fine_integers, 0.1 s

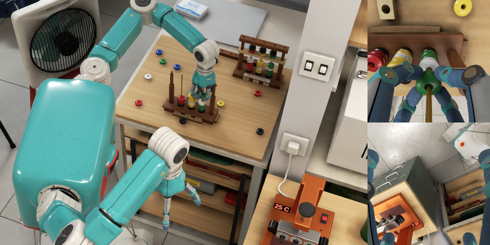R 349 -296 1197, 0 0 -100, 0 100 0, 126, tips 0 -73 123, 72 0 123, 0 72 123, -72 0 123. L 427 376 876, -1 1 -100, 89 46 0, 23, tips 0 18 123, 18 0 123, 0 -18 123, -18 0 123. Base. Camera 400 -1029 2349, -2 65 -76, 100 6 3
34922,-29635,119745,6,31403,-6,12610,0,-7255,12322,7239,0,12327,0,7238,12328,-7238,0,12328,42746,37610,87566,-16328,-26731,-71,2267,0,1758,12274,1754,0,12315,0,-1848,12282,-1793,0,12315,0,0,0

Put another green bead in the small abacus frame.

34929,-29634,119743,7,31403,-5,12610,0,-7253,12323,7235,0,12329,0,7235,12329,-7235,0,12329,42753,37618,87588,-16326,-26735,-73,2107,0,1810,12275,1808,0,12316,0,-1902,12284,-1798,0,12316,-13,0,-2
